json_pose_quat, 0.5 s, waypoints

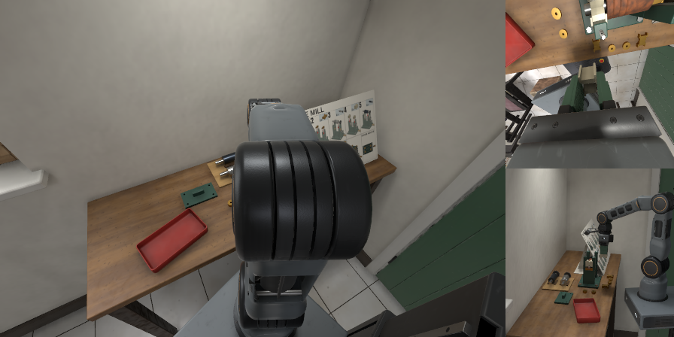R 280 -214 987, 0 0 -100, -31 -95 0, 24. Base. Head -45 46. Camera -3 109 1443, 49 -49 -72, -71 -70 0
{"arm": {"position": [0.280, -0.214, 0.987], "rotation": [0.002, 0.988, -0.157, 0.000], "gripper": 0.024}, "base": [0.000, 0.000, 0.000], "head": [-0.790, 0.801]}

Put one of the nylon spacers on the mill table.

{"arm": {"position": [0.271, -0.179, 0.865], "rotation": [0.000, 0.987, -0.158, 0.000], "gripper": 0.000}}
